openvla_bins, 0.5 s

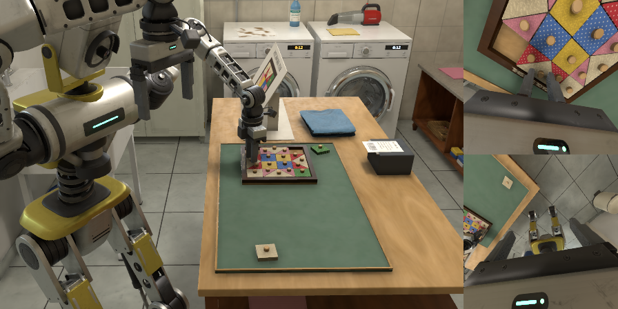R -121 -98 823, 1 88 48, -56 40 -72, 110. L 65 6 1453, 0 88 48, 41 44 -80, 25. Base. Camera 743, -1 -88 -48

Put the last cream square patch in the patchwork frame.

128 128 128 128 128 128 255 132 141 63 128 126 126 59 128 128 128
